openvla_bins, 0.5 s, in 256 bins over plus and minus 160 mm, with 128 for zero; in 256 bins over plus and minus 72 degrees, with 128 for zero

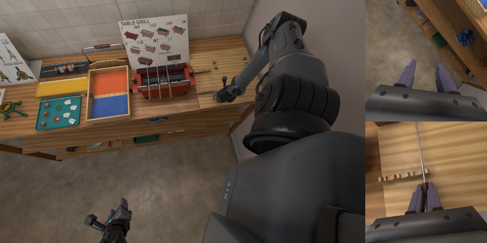R 219 -170 1027, -8 -15 99, 99 -16 6, 13. L -258 346 640, -31 -5 95, 66 -73 18, 46. Base. Head -69 69. Camera 933, 0 -36 -93

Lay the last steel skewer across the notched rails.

128 119 104 128 128 128 0 128 128 128 128 128 128 125 128 128 128 128 128
